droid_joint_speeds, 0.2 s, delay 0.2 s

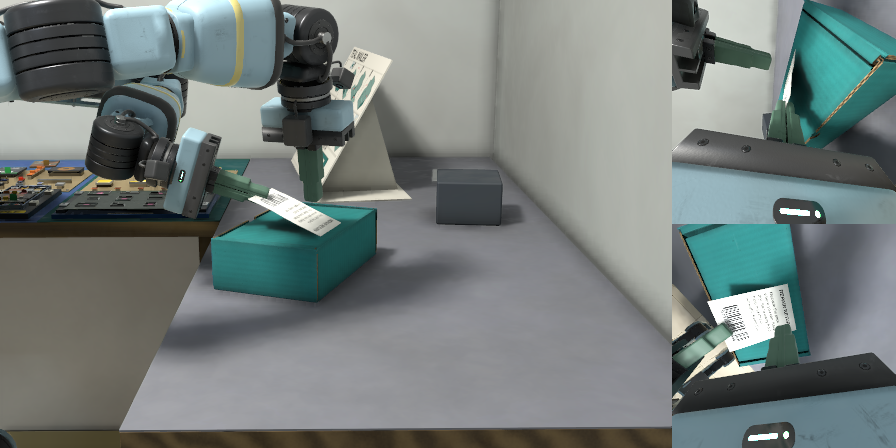R joints 133 11 -100 55 108 -81 -24, 660 -64 129, 6 16 -99, 92 -39 -1, 0. L joints 116 13 -100 111 10 -93 3, 586 -13 114, 95 -4 -32, -31 13 -94, 0. Torso joints 337. Base. Camera 652 -1199 383, 3 97 -26, 100 -4 0

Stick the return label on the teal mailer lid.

[-0.13, -0.07, -0.02, -0.07, -0.06, 0.10, -0.01, 1.00, -0.03, 0.00, 0.00, -0.01, -0.03, 0.00, -0.01, 1.00, 0.005, 0.000, 0.000, 0.00]
